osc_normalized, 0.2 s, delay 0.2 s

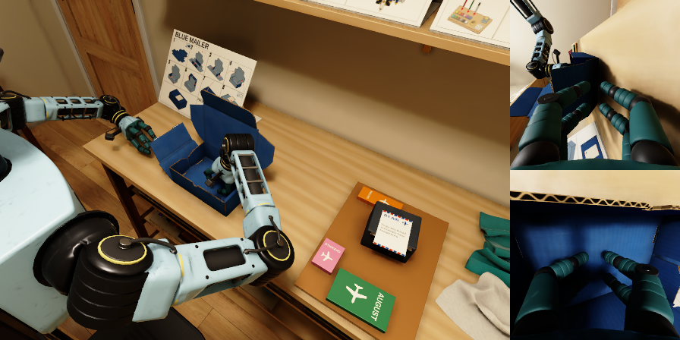R 490 -29 21, 0 37 -93, 0 93 37, 19, tips 19 -16 129, 19 20 131, -19 20 131, -19 -16 130. L 461 251 54, -1 -96 -29, 0 29 -96, 12, tips 18 14 131, 19 -14 131, -19 -14 131, -19 14 131. Base. Camera 41 -485 743, 57 40 -72, 59 -81 2

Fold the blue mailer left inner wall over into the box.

[0.000, 0.000, 0.000, 0.000, 0.000, 0.000, 0.59, 0.000, 0.000, 0.000, 0.000, 0.000, 0.000, 0.000, 0.000, 0.000, 0.000, 0.000, 0.000, 0.000, 0.000, 0.000, 0.000, 0.000, 0.000, 0.78, 0.000, 0.000, 0.000, 0.000, 0.000, 0.000, 0.000, 0.000, 0.000, 0.000, 0.000, 0.000, 0.000, 0.000, 0.000]
